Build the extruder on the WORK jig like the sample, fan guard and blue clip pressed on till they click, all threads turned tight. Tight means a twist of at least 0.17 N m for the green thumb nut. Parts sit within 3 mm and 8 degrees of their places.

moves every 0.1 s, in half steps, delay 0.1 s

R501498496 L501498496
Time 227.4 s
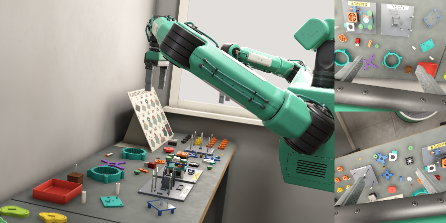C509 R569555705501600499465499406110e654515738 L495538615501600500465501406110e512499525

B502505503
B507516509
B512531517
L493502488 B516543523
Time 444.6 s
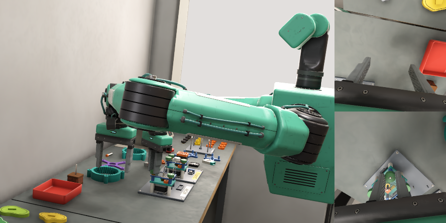C509 R501606589501600501448500585021e536559673 L471594551500600500403500525080e496530462

R504496499500622500500
R504496499500622500500
R504496499500622500500
R504496499500624500500
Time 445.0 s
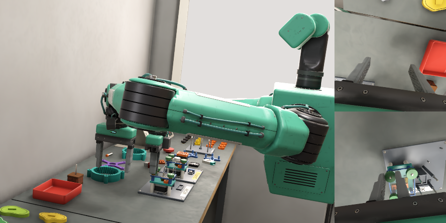C509 R501606589501600501534499594021e536562673 L471594551500600500403500525080e496530462

R504496499500622500500
R504496499500622500500
R504494499500622500500
R504494499500616500510
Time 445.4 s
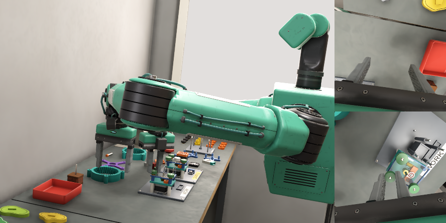C509 R501606589501600501595499533021e537565672 L471594551500600500403500525080e496530462

R504494499500574500507
hold
R502500500
R500500500500492500500
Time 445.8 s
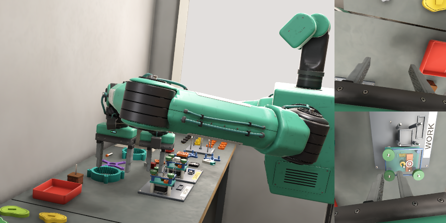C509 R501606589501600501599499489028e537567671 L471594551500600500403500525080e496530462

R502500500500452500500
R502498500500406500500
R502498500500382500500
R502498500500380500500
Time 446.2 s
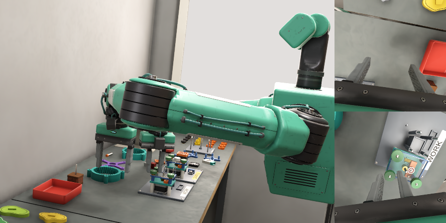C509 R501606589501600501594499535028e537566672 L471594551500600500403500525080e496530462

R502498500498378500500
R502498500498378500500
R501498502500378500500
R503498503500380500500
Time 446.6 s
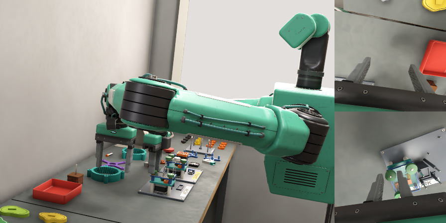C509 R501606589501600500531499595028e536562672 L471594551500600500403500525080e496530462

R504498501500380500500
R502500500500378500500
R502498500498378500500
R502498500498380500500
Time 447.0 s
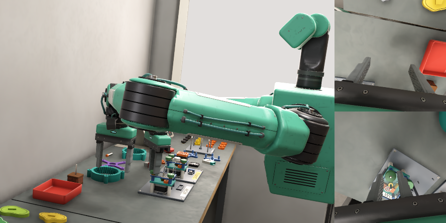C509 R501606589501600501446500584028e536560673 L471594551500600500403500525080e496530462

R502498500500378500500
R502498500500378500500
R502498500500378500500
R502498500498378500500
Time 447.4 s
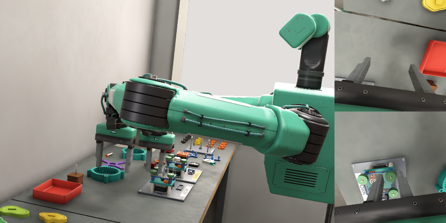C509 R501606589501600501400501510028e536557673 L471594551500600500403500525080e496530462

R502498500498380500500
R502498500500378500500
R502500500500380500500
R502498499500380500500
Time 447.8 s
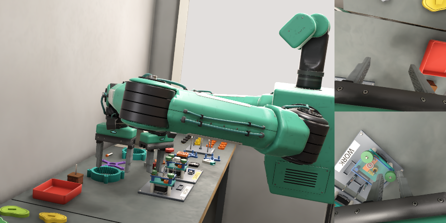C509 R501606589501600501430501429028e536555674 L471594551500600500403500525080e496530462

R502498500500378500500
R502498500500378500500
R502498500500378498500
R502498500500378498500
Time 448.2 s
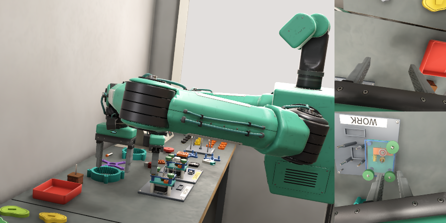C509 R501606589501600501512501401028e536554674 L471594551500600500403500525080e496530462

R504498501500380500500
R504498501498386500489
R502498500498428500500
R502498500500474500500
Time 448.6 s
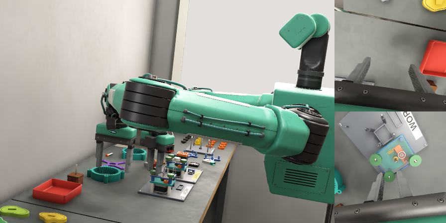C509 R501606589501600501581499442021e536552674 L471594551500600500403500525080e496530462

hold
R502498499500500500500
hold
hold
R502498499500550500500e499498498
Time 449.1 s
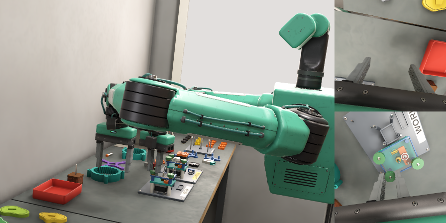C509 R501606589501600501584500446021e536552674 L471594551500600500403500525080e496530462

R502498499500600500500
R502498499500620502500
R502498499500622502500
R502498499500622500500
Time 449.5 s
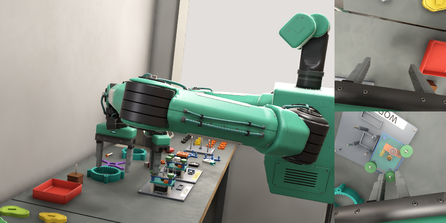C509 R501606589501600501530500405021e536552674 L471594551500600500403500525080e496530462

R502498499500620500500
R502498499500622500500
R502498499502622500500
R502498499502622500500
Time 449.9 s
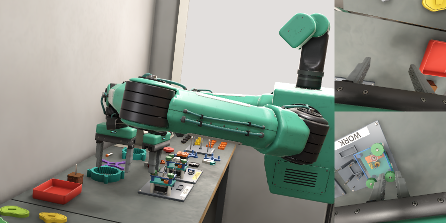C509 R501606589501600500445501417021e536554674 L471594551500600500403500525080e496530462

R502498499500622500500
R504498501500620502500
R504498501500620502500
R504498501500622500500
